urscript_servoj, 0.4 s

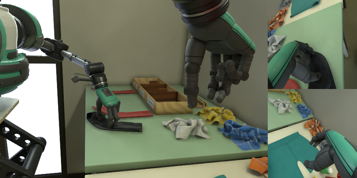R joints -4 103 23 101 112 -61 -12, 503 -380 278, -1 1 -100, 89 45 0, 49, tips 15 15 125, 23 79 126, 6 79 126, -10 40 66, -22 39 59. L joints 59 66 -74 129 61 -51 7, 385 116 20, -4 5 -100, -55 83 6, 55, tips 15 -12 124, 24 -81 125, 7 -83 125, -10 -41 65, -22 -40 58. Torso joints 219. Base. Camera 312 -685 377, 22 94 -26, 98 -21 4
servoj([-0.0627, 1.8014, 0.3975, 1.7625, 1.9614, -1.0643, -0.2100]) # right
rq_move(124) # right
set_thumb([0.015, 0.015, 0.125]) # right
set_index([0.023, 0.079, 0.126]) # right
set_middle([0.006, 0.079, 0.126]) # right
set_ring([-0.010, 0.040, 0.066]) # right
set_little([-0.022, 0.039, 0.059]) # right
servoj([1.0266, 1.1454, -1.2845, 2.2462, 1.0672, -0.8882, 0.1255]) # left
rq_move(110) # left
set_thumb([0.015, -0.012, 0.124]) # left
set_index([0.024, -0.081, 0.125]) # left
set_middle([0.007, -0.083, 0.125]) # left
set_ring([-0.010, -0.041, 0.065]) # left
set_little([-0.022, -0.040, 0.058]) # left
set_torso([0.219])
set_base([0.000, 0.000, 0.0000])

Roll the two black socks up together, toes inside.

servoj([-0.0660, 1.8050, 0.3986, 1.7608, 1.9641, -1.0623, -0.2107]) # right
set_middle([0.006, 0.079, 0.125]) # right
set_little([-0.021, 0.038, 0.059]) # right
servoj([1.0192, 1.1629, -1.2862, 2.2513, 1.0696, -0.8755, 0.1161]) # left
rq_move(61) # left
set_thumb([0.015, -0.004, 0.124]) # left
set_index([0.024, -0.090, 0.125]) # left
set_middle([0.006, -0.095, 0.126]) # left
set_ring([-0.010, -0.040, 0.066]) # left
set_little([-0.021, -0.039, 0.060]) # left
